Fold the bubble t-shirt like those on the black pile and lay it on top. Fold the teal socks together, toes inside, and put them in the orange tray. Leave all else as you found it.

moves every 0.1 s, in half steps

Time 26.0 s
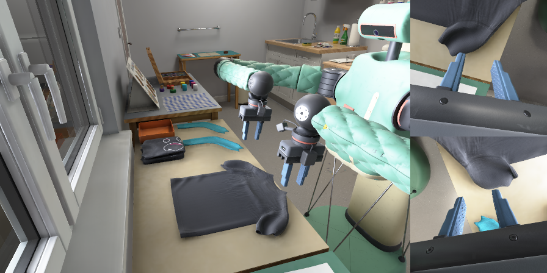C527 R538615464487599497403486479040e524569589 L555615392487599497596513523040e633583293

R488502482500510500500 L500502498500488500500
R482504474498514500500 L498504498502484500500
R476506468498518498500 L496504496502482500500
R474508462498522498500 L494506496502480500500
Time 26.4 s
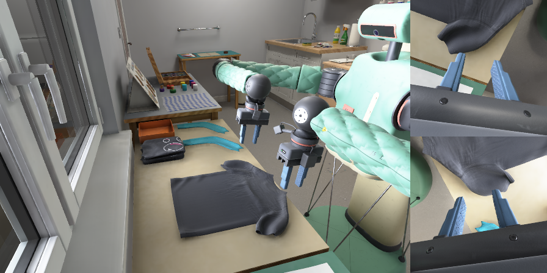C527 R534616459487599498402487489040e522569584 L554616391488599496593513533040e633584293

R470508456498524498500 L494506494502476498500
R466510450498526498500 L494508494502472498500
R462512446498530498496 L492508492502470498500
R460512444498532498500e484504438 L492510492502470500500
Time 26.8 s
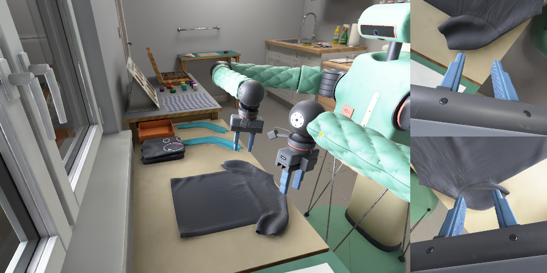C527 R528619450489599499401489504040e519571574 L553618389490599496587511548040e633585293

R458512440498534498500e484506436 L492510490502468500500
R456512438498534498500 L492510490502466498500
R456514434496536498500 L492512490502464498500
R452516432496536498500 L490514492504462498500
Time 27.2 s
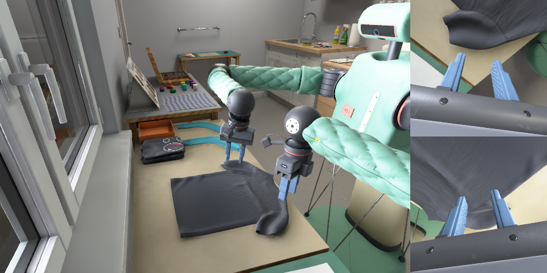C527 R518622435491600501406491532036e516572560 L551621386492600495571509570040e633586293

R452514432498536498500 L490512490504462498500e496506502
R452514430498538498500e492514420 L490510490502462498500e498504500
R452514428498538498500e494514418 L492512488502462498500e500506500
R450514430496538500500e496512424 L492512490502462498500
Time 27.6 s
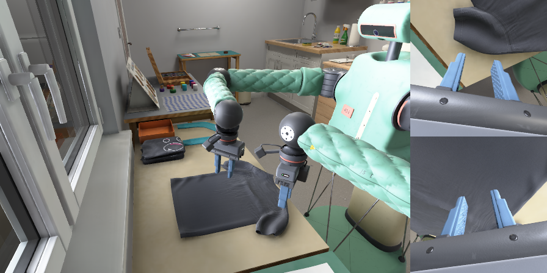C527 R507626420494600502417494556036e514574545 L548625384495600496549506587040e633586293

R452518432496538500500 L492514490502462498500
R452514432496538498500 L490510492504462498500
R454512434498536498497 L490510490504464500500
R456512436498534498500 L492512490502464500500
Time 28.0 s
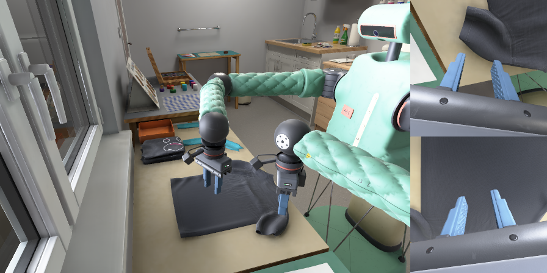C527 R497630406496600502435496576036e514577531 L546628381497600497525504597040e634588293

R458512438498534498500 L492512490502466498500
R458512442496532498500 L492508492502468498500
R460512444498530500500e510514424 L492508492502470498500e496504502
R464510450498528500500e512510426 L494508494502472500500e498502502
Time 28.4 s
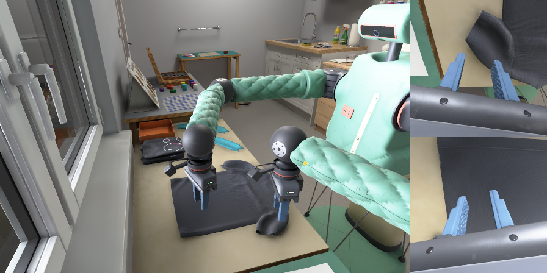C527 R488633393499600502454498589033e516579517 L544631379499600498502502600040e634590293

R468508452498526500500e514512428 L494506494502474500500
R472508460498524500500e514516436 L496506494502476500500
R476506464498520500500e514514442 L496506496502480498500
R480504472498516500500 L496504498502484498500
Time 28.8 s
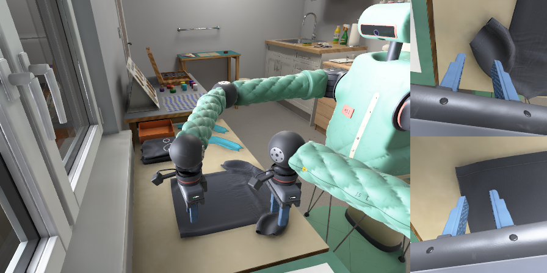C527 R482635384500600501470499595033e518580506 L543633377500600500484501599040e634590293

R484502478498512500500 L496502498500488500500
R488500486498510500500 L498500498500490500500
R494498492 L500498500500494500500
R500498496 L502498502
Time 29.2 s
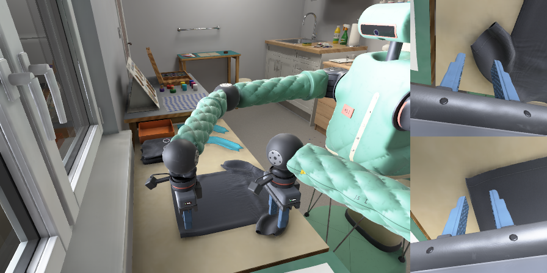C527 R479636380500600500477500597033e519581501 L542633377501600500477500597040e634590293

R500498500
hold
hold
R502500502 L502502502
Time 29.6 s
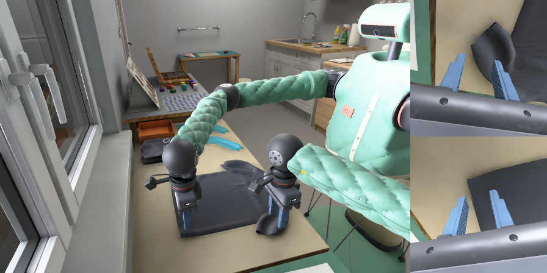C527 R479636380500600500477500597033e519581500 L543634377501600500477500597040e635590293

R502506502 L502510502
R500514504500502500500 L502520504
R500520504 L502528504
R500524504 L502532504
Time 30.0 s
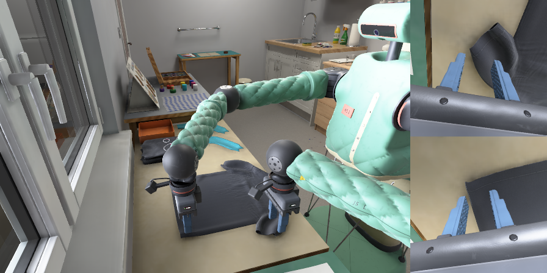C527 R479640380500600500478500597033e519583501 L543639377501600500477500597040e635592293

R500526504 L504534504
R500522504 L504530504500500502500
R502518502 L502524504
R502514502 L500516502
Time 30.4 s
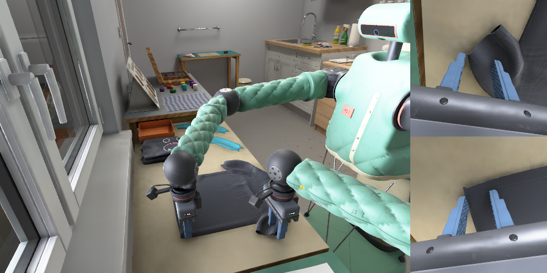C527 R479645380500600500478500597033e520586501 L543645377500600500477500597040e636595293

R502510502 L502512502
R500506502 L502506502
R502504502 L502504502
hold
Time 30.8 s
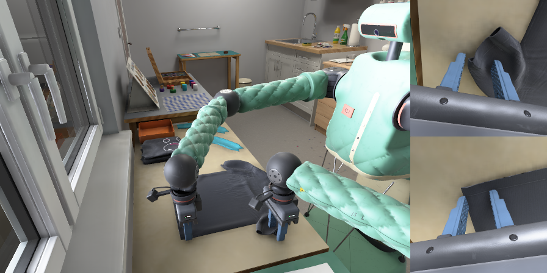C527 R479647380500600500478500597033e520587500 L543647377500600500477500597040e636596293

hold
hold
R500502504500500500493 L500500502500500500493
R500502506500500500490e504504488 L500500502500500500487
R500502508
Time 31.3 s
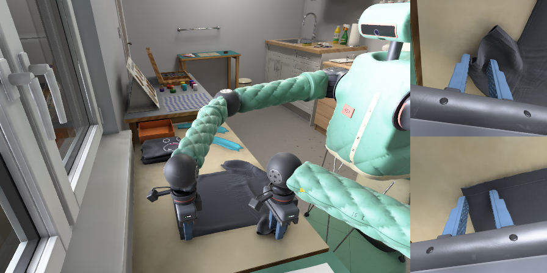C527 R479647380500600501478499597027e520587500 L543647377500600501477499597027e636596293

R500502510498500500490 L502500500498500500490
R500502508 L502500500498500500490
R500502508500500500492 L502500500498500500494
R500502508
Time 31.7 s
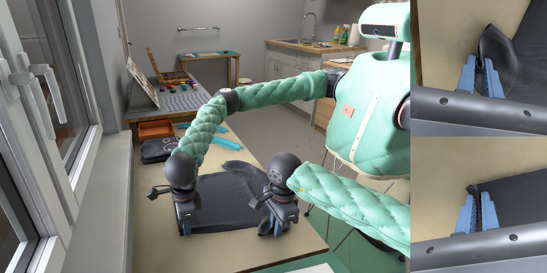C527 R478647382500600500478500597009e519587502 L543647377499600500477499597012e636595293

R500502508500500500497 L502500502500500500496
R500502508
R500502508 L502500502498500498495
R500502508
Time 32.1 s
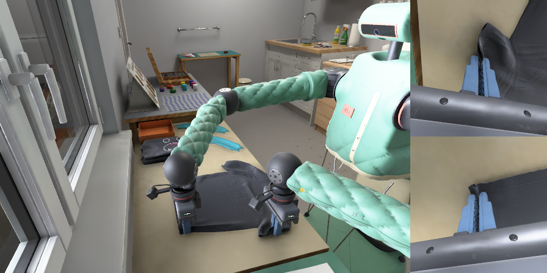C527 R478647383500600500478500597004e519587503 L543647377500600500477500597003e636595293

R500502508
L502500500500500500500
hold
R502502504
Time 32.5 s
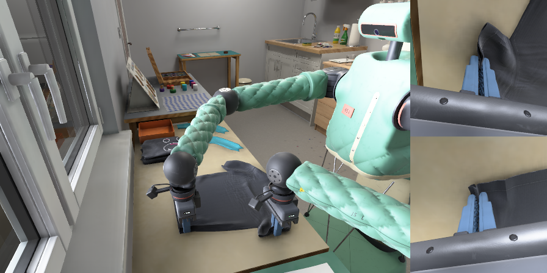C527 R478647383500600500478500597004e519587504 L543647377500600500477500597003e636595293

hold
L500500502
R502500504498500500500 L502494502498500500500
R500496504496500498500 L502486504496500500500
R500490504492500498500 L502474506494500502500
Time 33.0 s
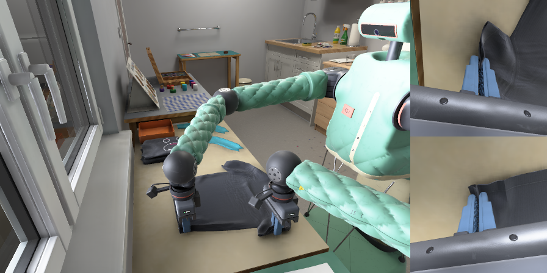C527 R478646384501600498478502597004e518587505 L543645378500600499477501597003e635595293

R502484506488500498500 L502464510494500502500
R502480506484500496500 L504456512492500502500
R502480504484500496500 L506454514492500500500e478484506
R500480504486500496500 L504454514492500500500e474480508
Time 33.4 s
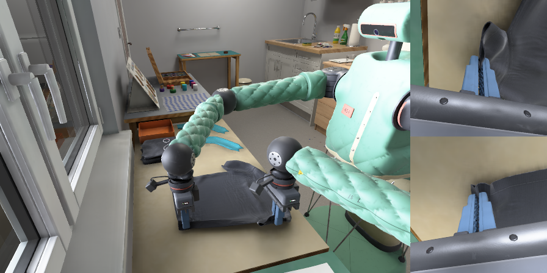C527 R478644384502599489478511597004e517589510 L544638379499600494477505597003e632592294

R502480506486500498500 L504458514492500500500
R502484506484500496500 L502462518490500500500
R500484508484500496500e498516520 L500462524490500500500
R500486508484500496500 L498462532488500500500
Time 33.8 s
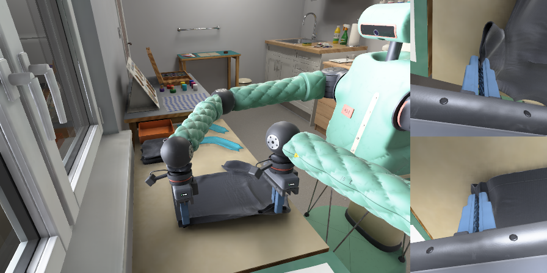C527 R478640385505597478478523595004e516591517 L544630383499599487477512597003e627588296

R498482512484500498500 L498462540488500502500
R498484512484500496500 L496464546490500502500e444478526
R500484512486500496500 L496464550490500500500e442456526
R500488514486500496500 L494468552490500500500e442438530
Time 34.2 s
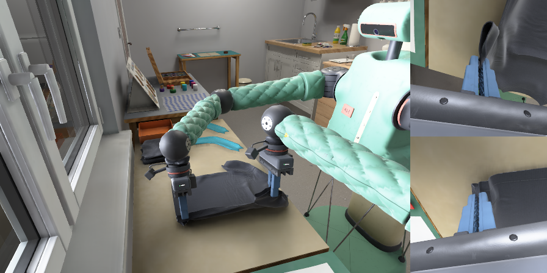C527 R477638387508594468479533592004e515593524 L542623392498598480477519595003e616582300

R500488514484500498500 L494474552490500500500e444438532
R498490514484500498500 L494478554490502500500e442440538
R498492514484500496500 L494484552490502500500e446442538
R500496512484500496500 L492494550490500500500e444444544
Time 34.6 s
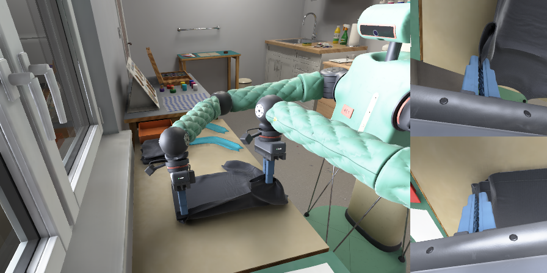C527 R476637390510590458480544588004e515598531 L541620403498596473478526594003e605568308

R498498514486500496500 L492502550490500500500e444446548
R498498514486500498500 L492510552488500500500e440448554
R498500516486500498500 L492514552488500500500e442454554
R498498516484500496500 L490518554488500500500e438470558
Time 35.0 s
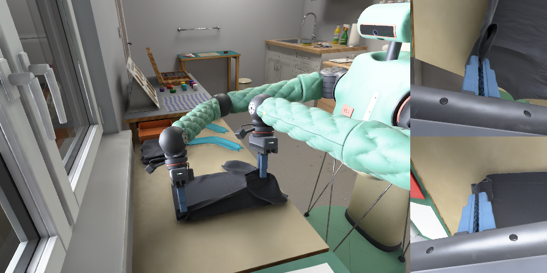C527 R476637393511585449481552583004e516602537 L539623413498594465478533592003e593556318

R498498516484500496500 L490520552488502500500e440470562
R498500516486500496500 L492522546488502500500e446466562
R500500512486500498500 L494520542490500500500e452476556
R500500510488500498500 L494522538492500500500e454500548
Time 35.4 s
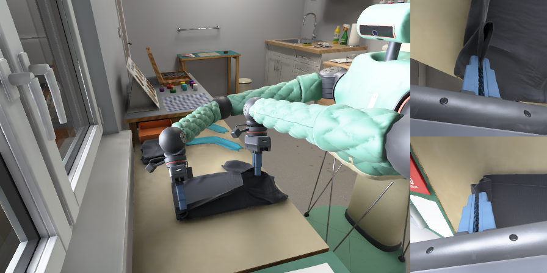C527 R475637395514579440482561577004e517608543 L537628422498591458479540589003e583549330

R500506512488500498500 L494526536492500500500e454514546
R498506512490500498500 L494530534492502500500e456518544
R500508512490500498500 L496534534492502500500e458518544
R500506510490500498500 L494532532492500500500e460500552
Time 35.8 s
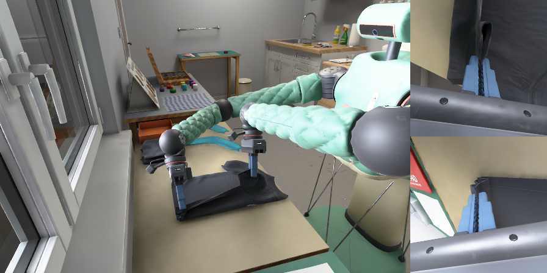C527 R475639397515574435483567573004e518613547 L535635429497588453480545587003e574550339

R500508510490500498500 L496532528492500500500e466482552
R500508510490500498500 L496528524494500498500e468488552
R500508508492500498500 L498526520496500498500
R500504504 L498518514496500500500
